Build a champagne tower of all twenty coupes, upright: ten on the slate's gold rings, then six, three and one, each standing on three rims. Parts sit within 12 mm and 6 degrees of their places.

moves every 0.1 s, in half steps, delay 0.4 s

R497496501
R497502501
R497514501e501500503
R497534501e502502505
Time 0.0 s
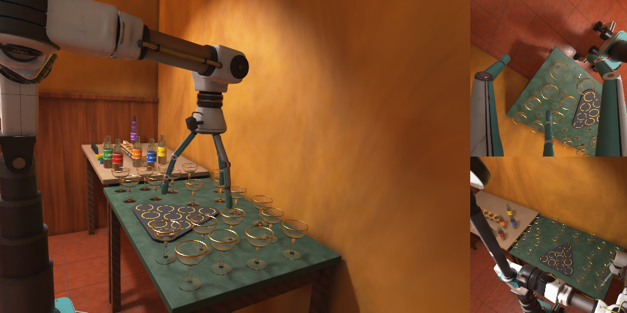C512 R483565431500600500438500579175t500404700i583548700m417548700e418482371

R497552501e502508508
R496562503e504516509
R497556501e504520509
R497548501e502520508
R497544501e502520508
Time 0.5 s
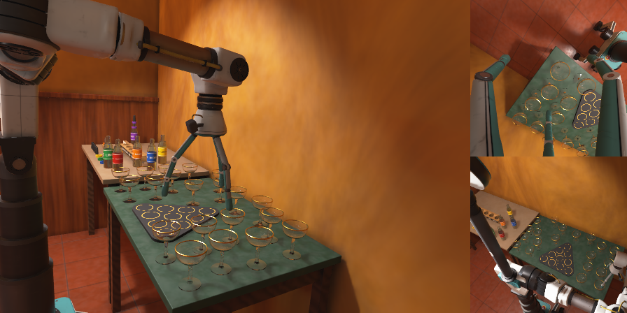C512 R483568431500600500438500579175t500404700i583548700m417548700e418482372

R497542501e502520508
R497540501e501518510
R497544501e502516513
R497544501e501512514
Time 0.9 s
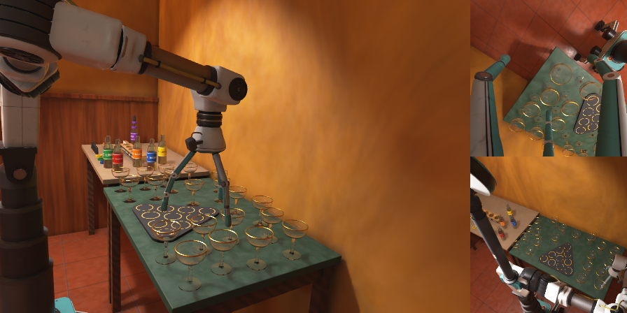C512 R483577431500600500438500579175t500404700i583548700m417548700e418485373

R497532501e499502518
Re499492515
hold
R496498503
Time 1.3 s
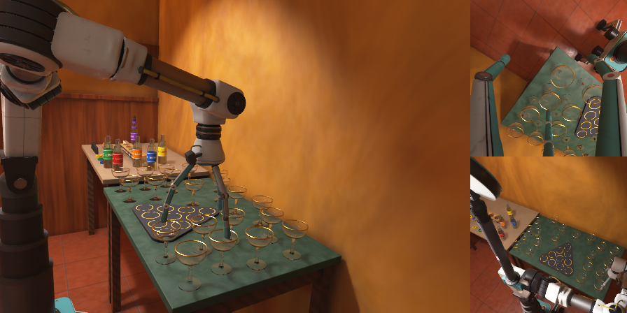C512 R483585431500600500438500579175t500404700i583548700m417548700e419487375

hold
hold
hold
R496500503500498500500
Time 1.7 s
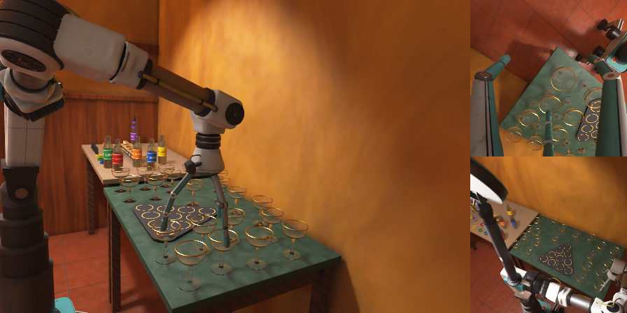C512 R484588431500600500438500579175t500404700i583548700m417548700e418486377

R497502505502494501500
R497510514504488502500e509526496
R498518524508478502500e513542493
R498526538511468504500e518560492
R499530552513456505500e527572497
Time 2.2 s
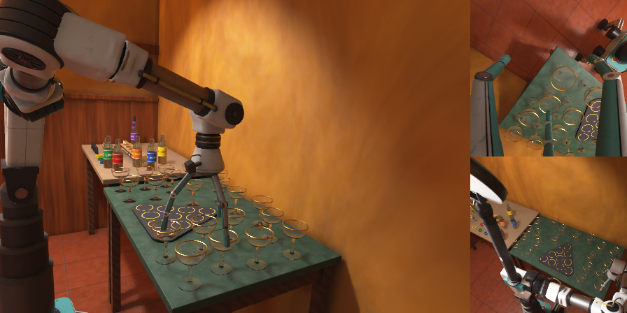C512 R483588431500600500438500578175t500404700i583548700m417548700e418486377

R499536568518446505500e537586504
R498538586519436503500e545594513
R499538605521426503500e552602522
R499534623522416501500e562602536
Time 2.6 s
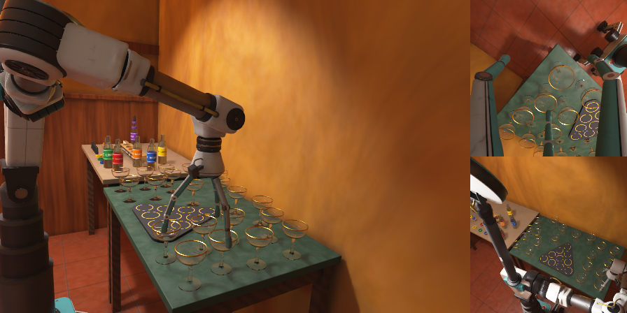C512 R483591435498600504429496570175t500404700i583548700m417548700e421494376

R500526641524406497500
R498516654523398495500e579592568
R496506660521394491500e580580583
R494494664518390487500e585562599
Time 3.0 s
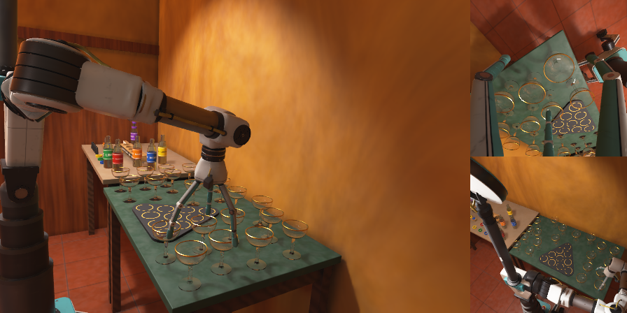C512 R483598449492599513409488540175t500404700i583548700m417548700e429509379

R494484664515388485500e585544611
R495472659512388482500e584522621
R494460652509388480500e577506625
R494448643505392478500e569492624
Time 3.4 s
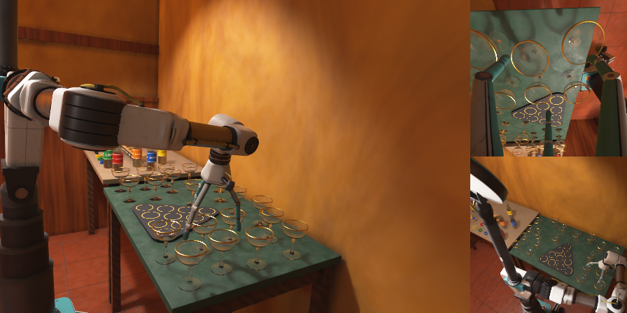C512 R483601474486597519402488484175t500404700i583548700m417548700e441523391

R493442633502396476500e561474625
R494436620497404476500e550466617
R493434604495412477500e540456609
R495436588494422478500e531452597
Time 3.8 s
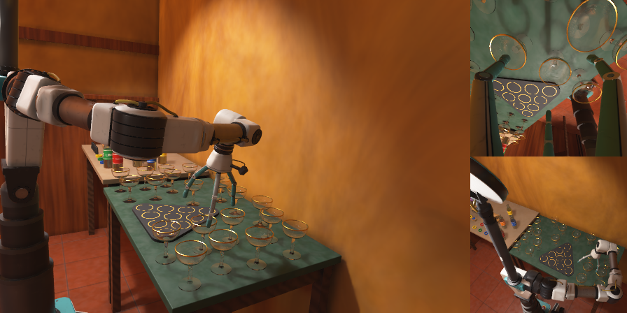C512 R482597499484597515429499430175t500404700i583548700m417548700e454525411

R496440573493434480500e522452581
R498448558494446483500e515458568
R498456545494458485500e510468549
R498468529494470490500e506476535
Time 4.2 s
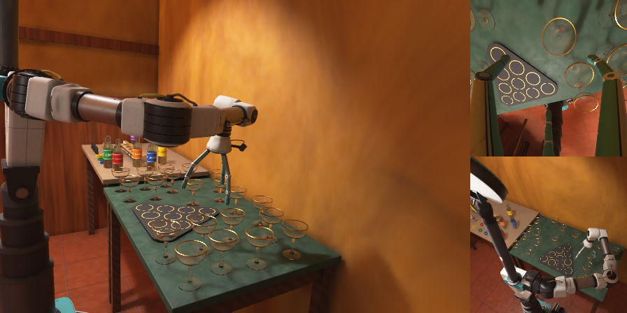C512 R482588517490599507474504404175t500404700i583548700m417548700e462519429

R498480517
hold
hold
hold
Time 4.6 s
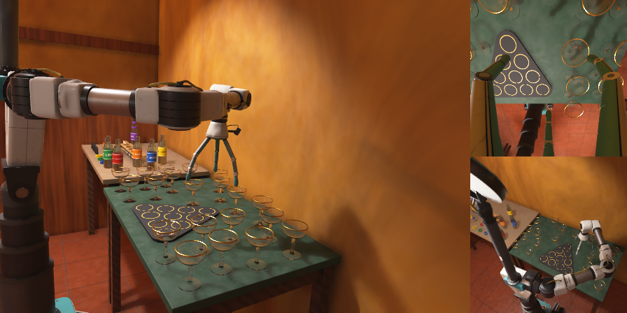C512 R483580526498600501504501400175t500404700i583548700m417548700e464513439

hold
hold
R495496502
R493496501
hold
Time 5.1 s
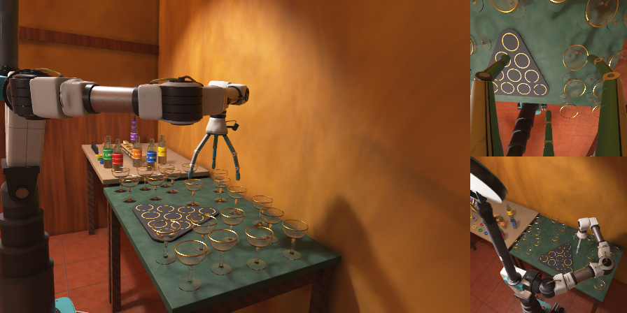C512 R483578527500600500509500400175t500404700i583548700m417548700e464512441

hold
hold
R497496501
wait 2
B502502504
B508507516
B516515533
B523524549
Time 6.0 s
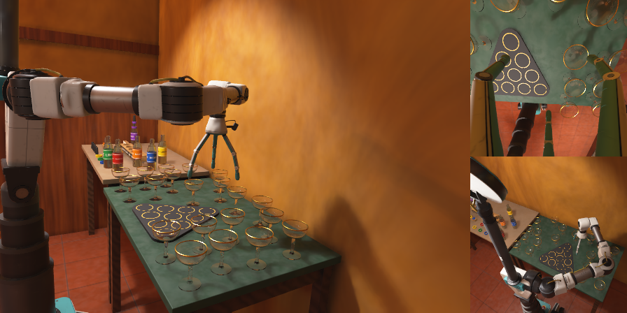C512 R483578527500600500509500400175t500404700i583548700m417548700e464512441

B528530561
B531533567
B532532567
B529529562
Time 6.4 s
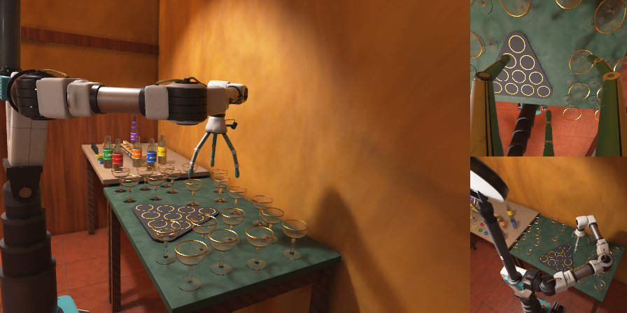C512 R481578542499600501515501401175t500404700i583548700m417548700e469512461

B524523552
B517516538
B510508521
R505498490503500500500
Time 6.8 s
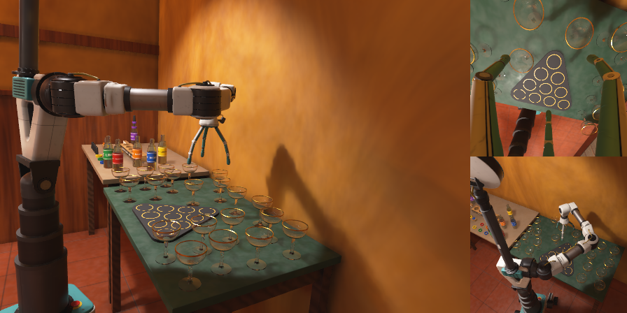C512 R468578591500600499534499406175t500404700i583548700m417548700e472512507

hold
hold
hold
hold
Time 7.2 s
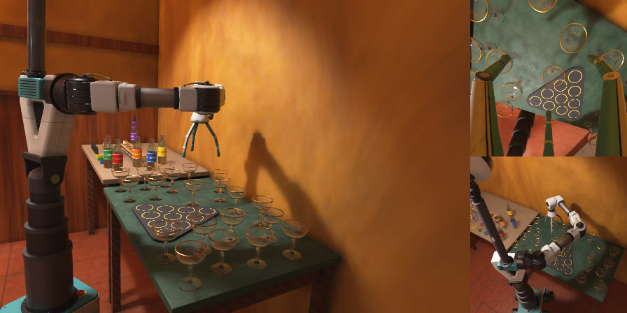C512 R459578612500600499543499410175t500404700i583548700m417548700e472512523

hold
R493496501
hold
hold
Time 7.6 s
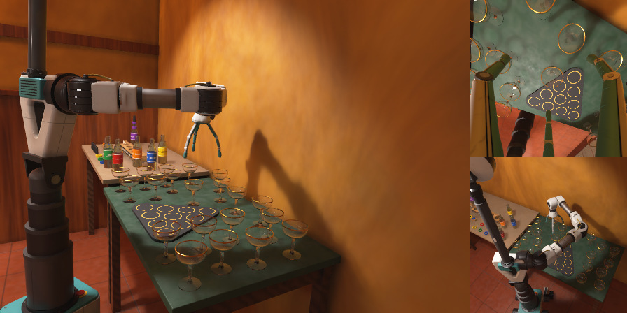C512 R460578610500600500543500410175t500404700i583548700m417548700e472512522

R498498501
R501500507t500506500i495497500m505497500
R507502518t500512500i490494500m510494500
R518508540502500496500t500512500i490494500m510494500
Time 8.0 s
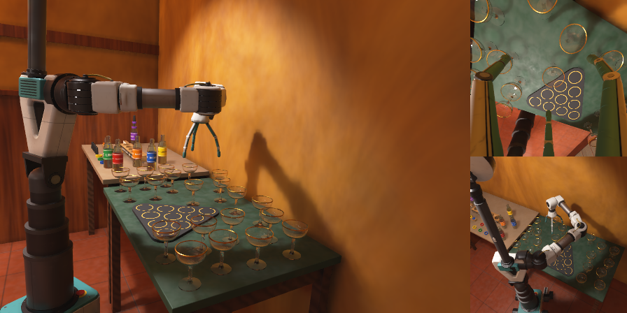C512 R459578611500600500543500410175t500404700i583548700m417548700e472512523

R531514560503500495500t500511500i491495500m509495500
R541520584505500490500t500511500i490495500m510495500
R548526598508498488500t500511500i490495500m510495500
R553528607508498485500t500511500i491495500m509495500
R557530612510498484500t500511500i491494500m509494500
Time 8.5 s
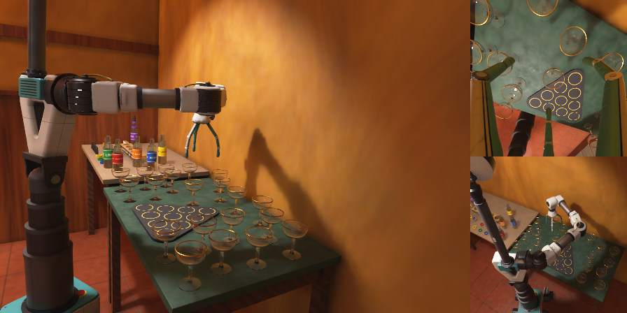C512 R461579615500600501543500410155t500416700i573542700m427542700e471512527

R557532612510500484500t500511500i491494500m509494500
R555536609511500482500t500503500i499499500m501499500
R548540596510500484500t500511500i486492500m514492500
R540544579509498486500t500502500i498499500m502499500
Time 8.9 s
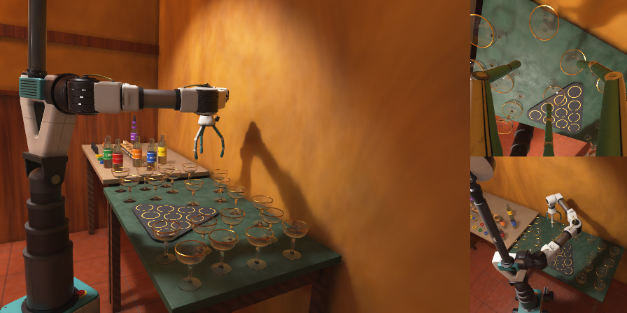C512 R470583630506600504544501410128t500431700i561536700m439536700e467514540

R530550559506498489500t500503500i497498500m503498500
R523552541i502501500m498501500
R511546525
R505536512
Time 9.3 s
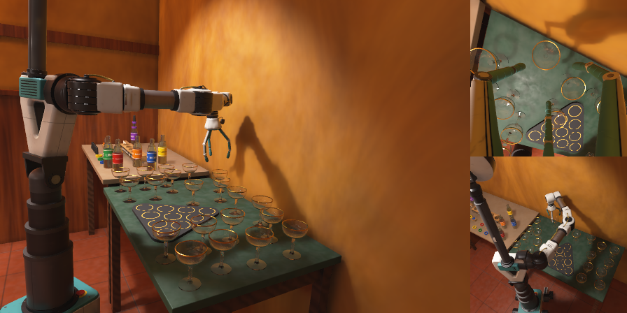C512 R479589647514599508544501410103t500442700i550529700m450529700e460516553

hold
hold
hold
R497498500
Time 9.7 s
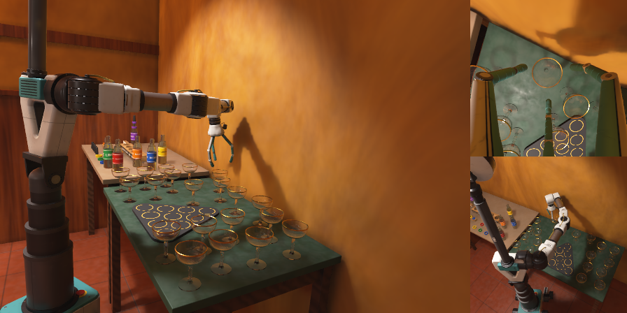C512 R483597654517598510545501410104t500442700i551529700m449529700e456520559

hold
hold
R499512498
R499528498
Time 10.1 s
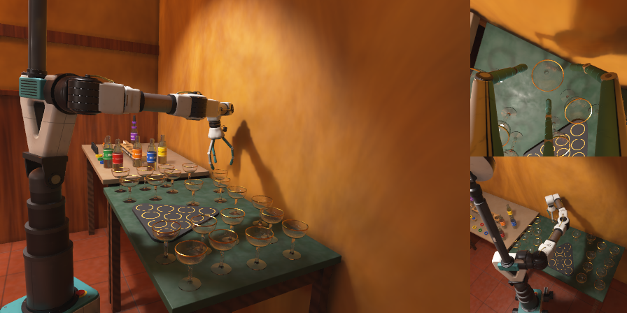C512 R484599655518598511545502411104t500442700i551529700m449529700e456521559

R499550498
R499562498
R499558498
R497544497t500502500i498499500m502499500
R497524500t500508500i493496500m507496500
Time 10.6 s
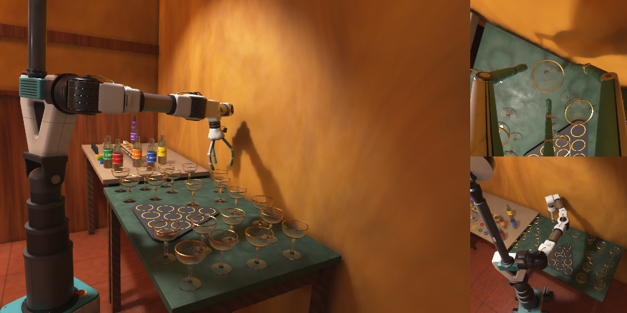C512 R484602655518598510545502411104t500442700i551529700m449529700e456522559

R496512498t500511500i490495500m510495500
Rt500511500i490495500m510494500
Rt500503499i496498499m504498499
Rt500506499i492495499m507496499
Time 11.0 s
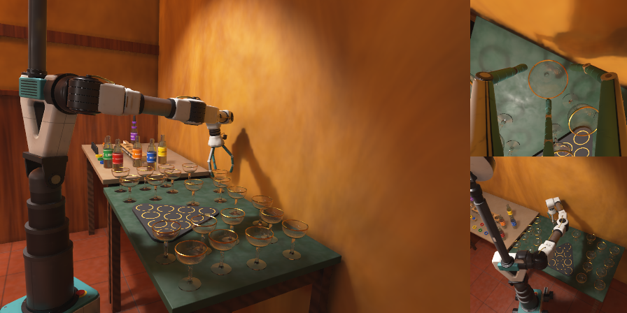C512 R484611655518598510545502411102t500443700i550528700m450529700e455527560

Rt500511498i486491498m512493498
Rt500512499i485490498m514492498
Rt500515498i483488497m516491497
hold
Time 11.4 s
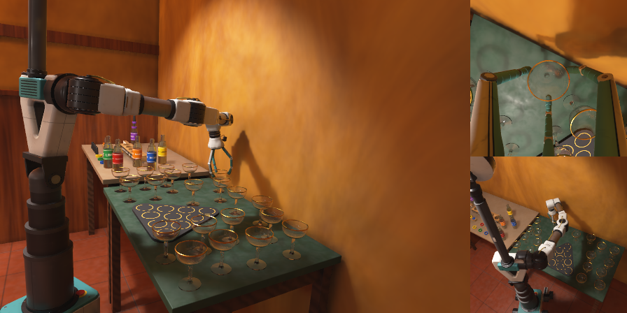C512 R484612655518598510545502411083t500452699i542525700m460523700e455527560

hold
Rt500513499
R496494498
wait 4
R497484500
R497468497
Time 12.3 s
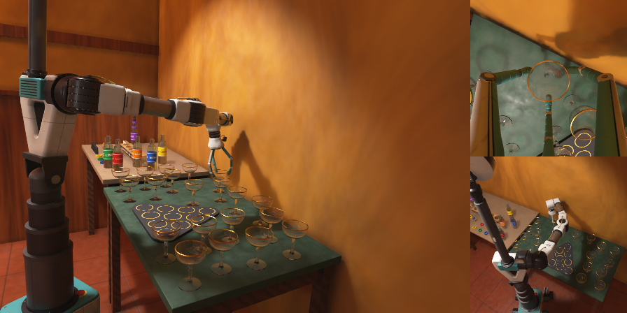C512 R484612655518598510545502411079t500454699i540524699m461523699e455527560

R496438490
R494412478502502499500
R493386464500504500500
R492370454500506500500
R492370448500508500500
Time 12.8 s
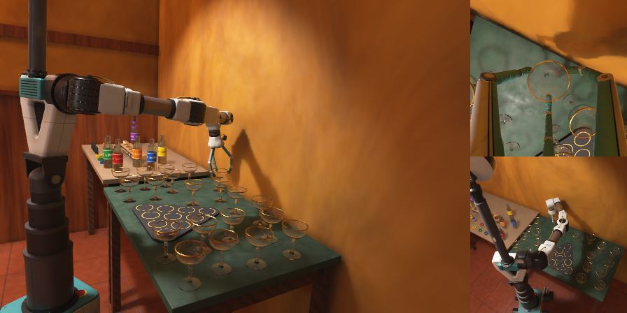C512 R484609655518598511545502411079t500454699i540524699m461523699e456525559

R491380444500510500500
R490396437500512500500
R489412430498512501500
R489428420498512501500i484487498
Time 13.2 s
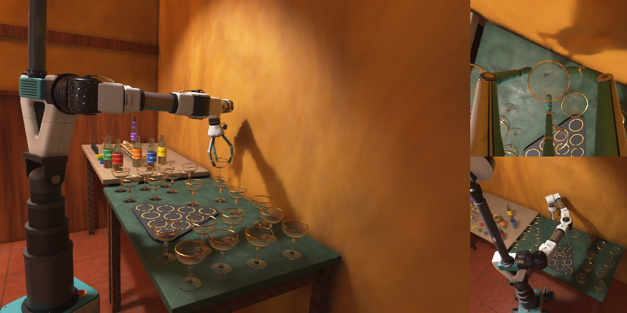C512 R483590649518598511542502409079t500454699i540524699m461523699e461516551

R488444410498512501500e530472424
R486458398500514500500
R485472386499514498500
R484488371497514500500
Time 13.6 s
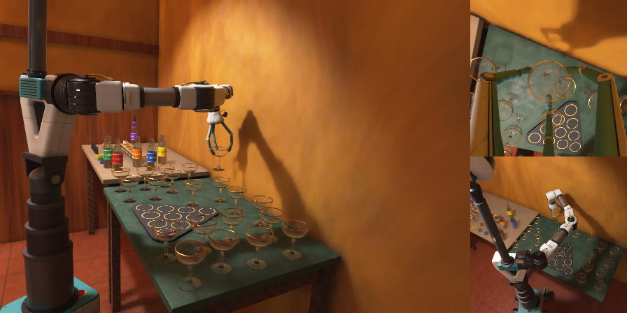C512 R482576638519598510536502407079t500454699i541524699m461523699e466510541

R483500361498514501500
R482512357498516501500
R481522355498516501500
R481534363498516501500
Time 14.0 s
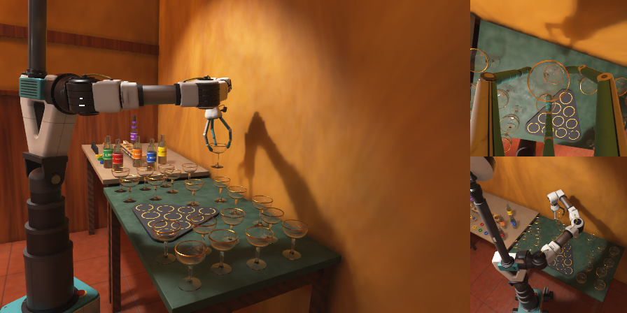C512 R481571621520598509529502404079t500454699i541523700m462523699e471507526

R482546373498516501500i483488497m514490498
R485556391498514501500
R485566407498514501500
R489582420498512501500
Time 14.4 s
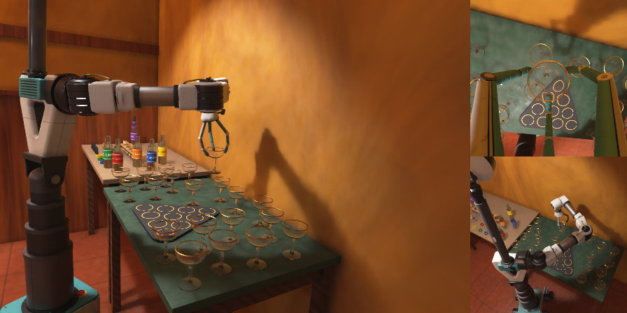C512 R478574598520598507521502402079t500454699i541523700m462523699e474509505

R488596428497510500500
R491598444
R492590460e494518466
R495568476500502500500e496510480
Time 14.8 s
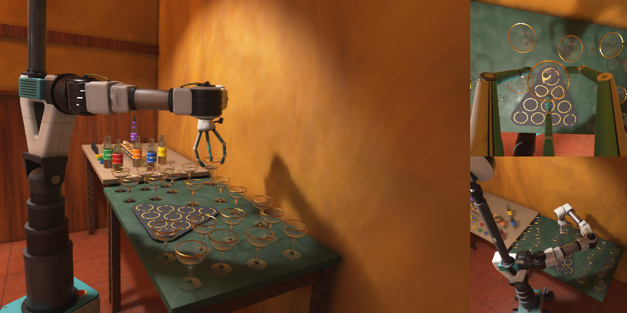C512 R477585582520598505514502401079t500454699i541523699m461522699e473514490

R495548488
R496526495
hold
hold
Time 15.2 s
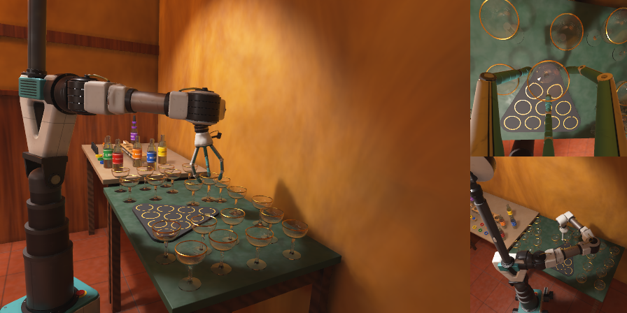C512 R476600574520598504511501401079t500454699i541523699m461522699e472517484

hold
hold
hold
hold
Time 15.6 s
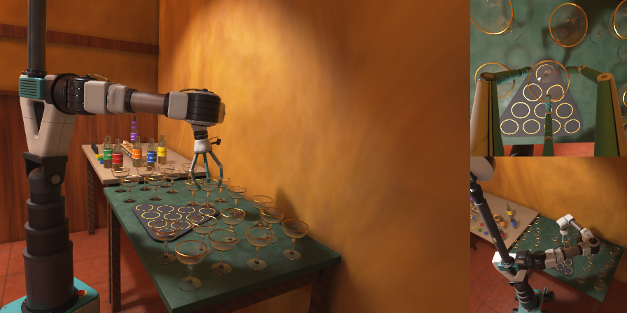C512 R476604574520598504511502401079t500454699i541523699m461522699e472517484

hold
R498498501
hold
hold
R497496500
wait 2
R497506500
R497514500
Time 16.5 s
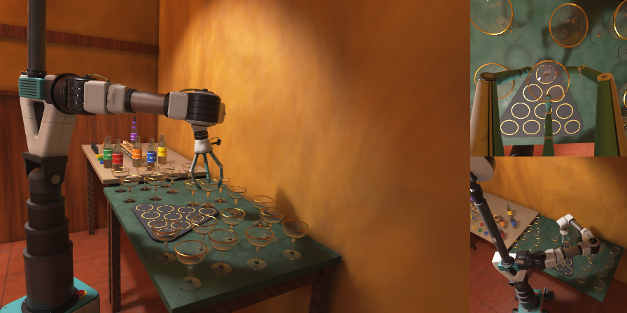C512 R476604574520598504511502401079t500454699i541523699m461522699e472517484

R498522501
R498524501
R497522500
R497516500
R497508500
hold
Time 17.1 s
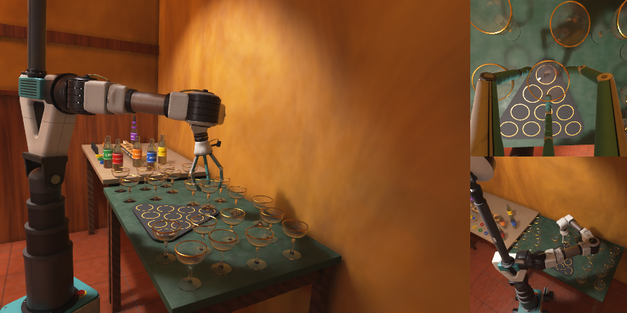C512 R476607574520598504511502401079t500454699i541523699m461522699e472518485

Ri484487498m515491498
hold
hold
R496498498
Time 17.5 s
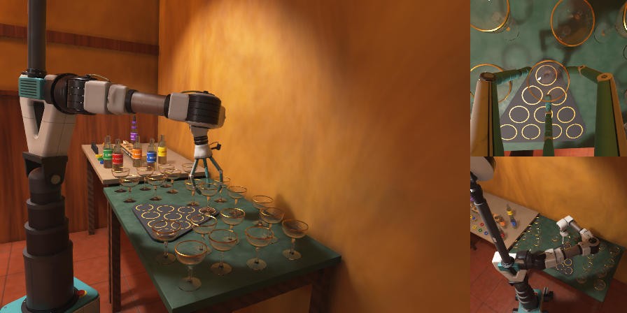C512 R476610574520598504511502401079t500454699i541523699m461522699e473519486

R496500498
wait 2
Rt500507499i492494499m507495499
R499498498t500501500i499500500m499500500
R499496498t500499500i501501500
Rt500499500i501501500m499501500
Rt500498500i502501500m499501500
R497494500t500498500i502501500m498502500
R497486500t500495500i504502500m494504500
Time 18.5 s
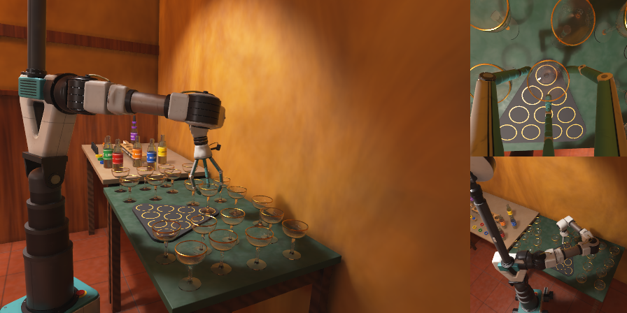C512 R476610574520598504511502401082t500452699i542524700m460523699e473519486

R496474501t500497500i502502500m495503500
R494458505
R486442512t500498500i502501499m497501500
R474432531501502502500t500495501i505503500m494503501
R456430554500504506500t500495500m495503500
